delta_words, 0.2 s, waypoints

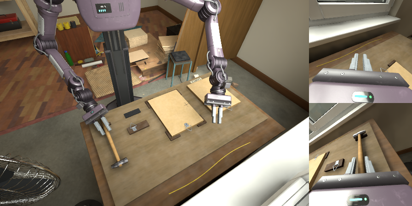R -221 666 395, 58 42 -70, -81 38 -44, 26. L 295 589 406, -12 46 -88, -99 0 14, 14. Base. Camera 716, 2 76 65, 100 -2 0

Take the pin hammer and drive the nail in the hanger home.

R right 3 down 7 away 2 tipaway 0 L right 0 tipaway 0 B500500500
